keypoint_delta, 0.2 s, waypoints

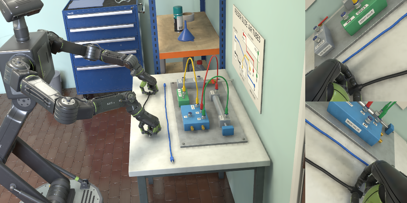R -87 979 1571, -9 100 0, 100 9 -1, 2, tips 18 34 106, 18 57 107, 7 45 63, -10 43 56, -22 42 51. L -95 983 2003, -9 100 0, -100 -9 -1, 2, tips 18 -34 106, 18 -57 108, 7 -45 62, -10 -43 56, -22 -42 51. Base. Camera 1802, -4 46 89, 100 8 0

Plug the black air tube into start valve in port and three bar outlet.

R500503500505500501496499501t500506497i501493495m500500500r500499500l501499501 L501503500504500500495499500t501495497i501507496m500500500r500501500l501501501 B500500500
